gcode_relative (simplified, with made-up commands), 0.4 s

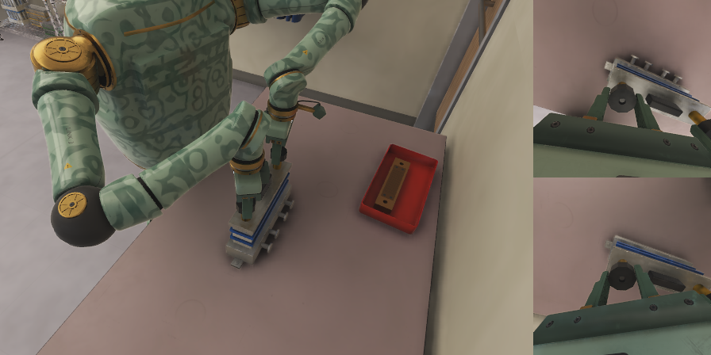R 403 -130 177, 0 -1 -100, -71 70 -1, 42. L 358 52 177, 0 0 -100, 40 -92 0, 42. Base. Camera 705 -496 752, -40 57 -72, 79 61 5

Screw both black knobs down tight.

T1 G91 G1 X0.0 Y-0.1 Z-0.5 A0.5 B0.1 C-42.4 S32.4
T2 G91 G1 X-0.1 Y0.3 Z0.0 A0.0 B0.0 C-42.8 S32.5
